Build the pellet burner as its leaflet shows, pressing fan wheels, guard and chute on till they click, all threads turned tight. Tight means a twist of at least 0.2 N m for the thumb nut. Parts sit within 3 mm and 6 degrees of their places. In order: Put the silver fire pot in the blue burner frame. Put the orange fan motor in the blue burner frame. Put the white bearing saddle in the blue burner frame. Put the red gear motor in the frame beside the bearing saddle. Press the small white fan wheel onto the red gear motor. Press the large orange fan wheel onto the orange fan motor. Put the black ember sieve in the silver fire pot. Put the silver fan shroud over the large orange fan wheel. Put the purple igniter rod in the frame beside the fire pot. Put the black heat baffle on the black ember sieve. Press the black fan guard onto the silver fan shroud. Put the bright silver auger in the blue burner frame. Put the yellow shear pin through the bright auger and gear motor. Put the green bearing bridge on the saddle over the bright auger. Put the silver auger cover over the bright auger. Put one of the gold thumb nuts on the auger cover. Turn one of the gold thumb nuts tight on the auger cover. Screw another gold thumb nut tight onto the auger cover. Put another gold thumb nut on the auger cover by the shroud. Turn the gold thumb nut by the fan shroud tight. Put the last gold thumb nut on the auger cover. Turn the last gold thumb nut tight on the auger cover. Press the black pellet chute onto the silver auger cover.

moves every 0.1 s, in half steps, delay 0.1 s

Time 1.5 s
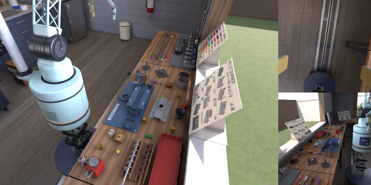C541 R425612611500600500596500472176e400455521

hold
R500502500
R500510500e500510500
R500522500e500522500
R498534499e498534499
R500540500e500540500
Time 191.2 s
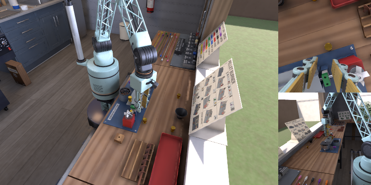C541 R509675418499600501437500422040e464521503

R526540469497452498500
R519540479497466498500
R512534486497478498500
R506526492497486498500
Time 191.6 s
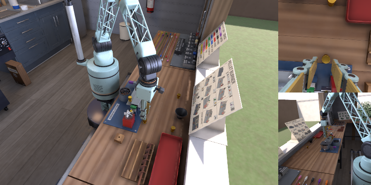C541 R514684412499600501466501406040e469528495

hold
hold
R500500500
hold
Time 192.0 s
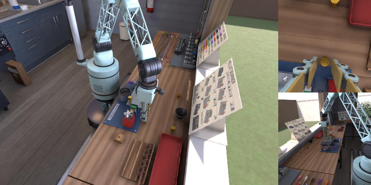C541 R514686412500600500470500405040e470529494

R501506498
R501518498
R501528498
R500530500
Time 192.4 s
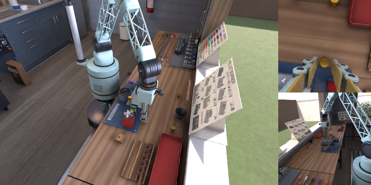C541 R514688411500600500470500405040e470530493

R500522500
R500512500
hold
hold
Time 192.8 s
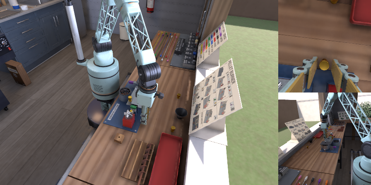C541 R515692411500600500470500405040e472532491

R500500500500500500461
hold
hold
hold
hold
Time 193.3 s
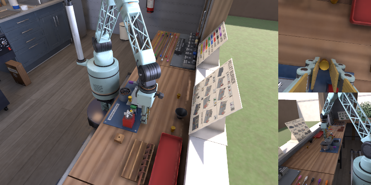C541 R515692411500600500470500405025e472532491

hold
R499498502
R499486502500496500500
R499468504500492500500
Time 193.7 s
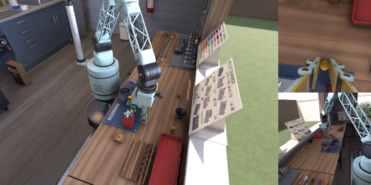C541 R514692412500600500470500405024e471531491

R499454512500476500500
R497448519500458500500
R494446530502440501500
R494442537502426501500
